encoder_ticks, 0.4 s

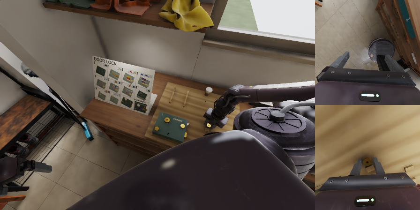R joints 63 104 -109 116 -45 -12 -12, 219 -464 34, 0 0 -100, -95 -30 0, 36. L joints -11 120 10 136 -67 19 146, 333 310 264, 0 0 -100, 0 -100 0, 110. Torso joints 798. Base. Head -30 56. Camera 115 -37 698, 49 -28 -83, -50 -86 0
2763,3228,805,3363,1533,1908,1913,36,1925,3413,2167,3598,1290,2260,3706,110,798,0,0,2048,1704,2680

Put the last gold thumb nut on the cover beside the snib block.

2763,3226,805,3361,1535,1908,1913,12,1925,3413,2167,3598,1290,2260,3706,110,798,0,0,2048,1706,2680
